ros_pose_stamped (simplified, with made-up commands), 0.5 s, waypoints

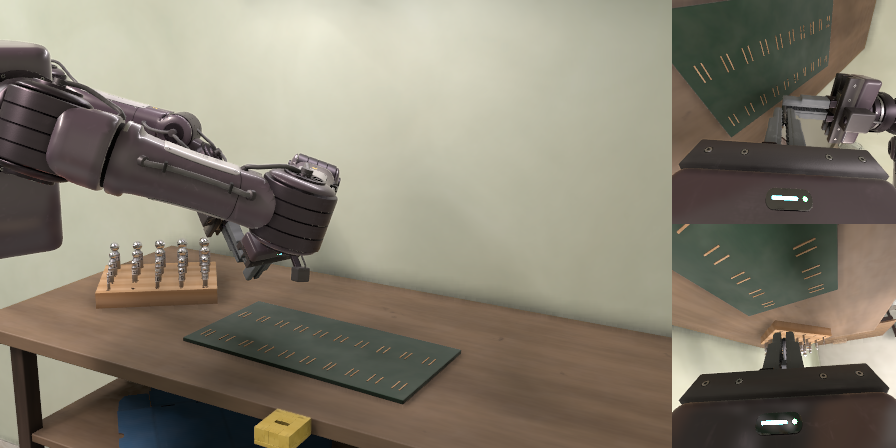R 518 35 128, 0 71 -71, -100 0 0, 5. L 519 74 154, 0 -71 -71, 0 -71 71, 6. Base. Camera -215 -1150 586, 60 76 -25, 79 -61 2
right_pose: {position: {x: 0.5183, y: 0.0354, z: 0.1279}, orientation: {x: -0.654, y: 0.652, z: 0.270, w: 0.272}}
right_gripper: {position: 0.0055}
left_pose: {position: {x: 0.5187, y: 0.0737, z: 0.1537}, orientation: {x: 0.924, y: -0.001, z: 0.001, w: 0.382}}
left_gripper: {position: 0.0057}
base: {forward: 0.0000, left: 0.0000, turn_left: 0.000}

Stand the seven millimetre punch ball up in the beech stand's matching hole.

right_pose: {position: {x: 0.5181, y: 0.0349, z: 0.1284}, orientation: {x: -0.651, y: 0.655, z: 0.269, w: 0.273}}
right_gripper: {position: 0.0165}
left_pose: {position: {x: 0.5186, y: 0.0740, z: 0.1536}, orientation: {x: 0.924, y: -0.001, z: 0.002, w: 0.382}}
left_gripper: {position: 0.0000}
base: {forward: 0.0001, left: 0.0000, turn_left: 0.000}
